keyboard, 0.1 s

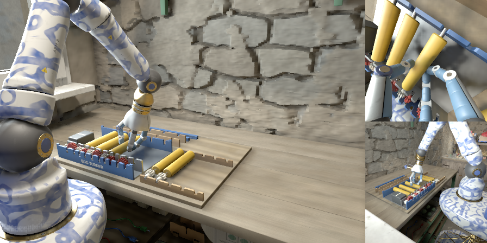R -190 385 887, -34 92 19, 81 39 -44, 19, tips 0 -35 147, 4 6 146, -8 6 145. Base. Camera 433, -1 32 95, 100 3 0

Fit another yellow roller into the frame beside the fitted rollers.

> z2
